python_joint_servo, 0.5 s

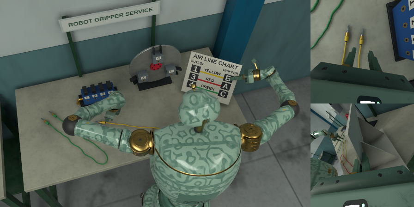R joints 78 61 -85 67 -45 83 -90, 546 -310 172, 16 92 -36, 79 -34 -51, 3. L joints 108 76 -124 125 92 -97 159, 379 415 82, 8 31 -95, 97 -26 0, 36. Torso joints 325. Base. Camera -507 252 1647, 52 -6 -85, -7 -100 3
right.servo_j([1.355, 1.065, -1.488, 1.166, -0.790, 1.453, -1.576])
right.gripper.move(0.003)
left.servo_j([1.886, 1.326, -2.157, 2.179, 1.612, -1.691, 2.768])
left.gripper.move(0.036)
torso.move(0.325)
base.move(0.000, 0.000, 0.000)

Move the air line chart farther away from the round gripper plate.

right.servo_j([1.287, 1.073, -1.460, 1.190, -0.694, 1.258, -1.499])
right.gripper.move(0.000)
left.servo_j([1.748, 1.297, -2.131, 2.095, 1.503, -1.608, 2.819])
